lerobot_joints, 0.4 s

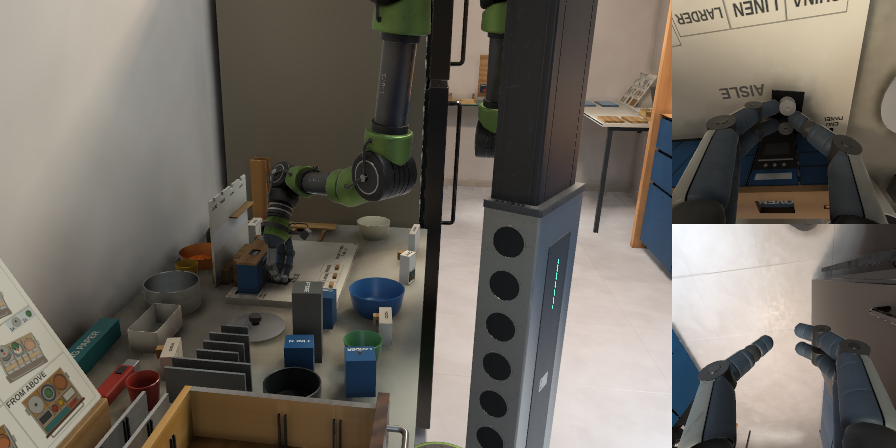R joints 67 2 97 -40 -93 -100, 172 -618 150, 0 0 -100, 88 48 0, 23, tips 0 -21 146, 12 20 147, -12 20 147. L joints -11 -1 84 -33 -102 -62, 426 209 51, 2 -3 -100, -31 95 -4, 9, tips 0 13 145, 12 -13 146, -12 -12 146. Torso joints 838. Base. Camera -543 1169 640, 60 -73 -32, -77 -63 0
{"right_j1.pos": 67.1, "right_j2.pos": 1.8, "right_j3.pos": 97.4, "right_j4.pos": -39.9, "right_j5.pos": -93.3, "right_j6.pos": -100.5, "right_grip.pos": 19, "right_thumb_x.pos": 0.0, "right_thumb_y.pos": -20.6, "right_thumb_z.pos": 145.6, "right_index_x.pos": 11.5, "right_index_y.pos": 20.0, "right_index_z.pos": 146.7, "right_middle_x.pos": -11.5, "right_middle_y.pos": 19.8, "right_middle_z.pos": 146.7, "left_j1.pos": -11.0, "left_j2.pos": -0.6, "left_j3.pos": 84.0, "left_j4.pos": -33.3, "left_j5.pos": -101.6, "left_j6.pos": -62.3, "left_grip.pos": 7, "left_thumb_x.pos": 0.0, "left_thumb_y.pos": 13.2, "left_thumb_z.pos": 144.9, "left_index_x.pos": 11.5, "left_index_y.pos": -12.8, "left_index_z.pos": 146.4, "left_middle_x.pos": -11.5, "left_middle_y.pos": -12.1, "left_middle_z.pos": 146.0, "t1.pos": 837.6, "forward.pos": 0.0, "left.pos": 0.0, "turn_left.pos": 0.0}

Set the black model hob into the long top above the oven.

{"right_j1.pos": 67.1, "right_j2.pos": 1.8, "right_j3.pos": 97.4, "right_j4.pos": -39.9, "right_j5.pos": -93.3, "right_j6.pos": -100.5, "right_grip.pos": 19, "right_thumb_x.pos": 0.0, "right_thumb_y.pos": -20.9, "right_thumb_z.pos": 145.6, "right_index_x.pos": 11.5, "right_index_y.pos": 20.3, "right_index_z.pos": 146.8, "right_middle_x.pos": -11.5, "right_middle_y.pos": 20.0, "right_middle_z.pos": 146.9, "left_j1.pos": -11.0, "left_j2.pos": -0.9, "left_j3.pos": 86.6, "left_j4.pos": -33.5, "left_j5.pos": -103.5, "left_j6.pos": -63.6, "left_grip.pos": 0, "left_thumb_x.pos": 0.0, "left_thumb_y.pos": 9.2, "left_thumb_z.pos": 143.4, "left_index_x.pos": 11.5, "left_index_y.pos": -9.0, "left_index_z.pos": 144.7, "left_middle_x.pos": -11.5, "left_middle_y.pos": -9.7, "left_middle_z.pos": 145.2, "t1.pos": 837.6, "forward.pos": 0.0, "left.pos": 0.0, "turn_left.pos": 0.0}
